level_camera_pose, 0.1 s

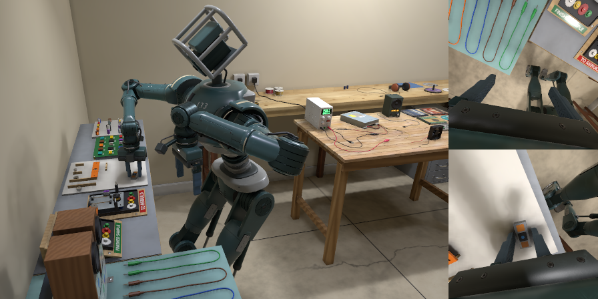R -383 732 1355, 0 100 1, 100 0 1, 34. L -105 523 923, 0 100 0, -49 0 87, 110. Base. Camera 755, 0 41 91, 100 0 0
R404683589500600501600500501034 L474631481500600500451500587110 B500500500

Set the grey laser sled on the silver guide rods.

R404683589500600501600500501019
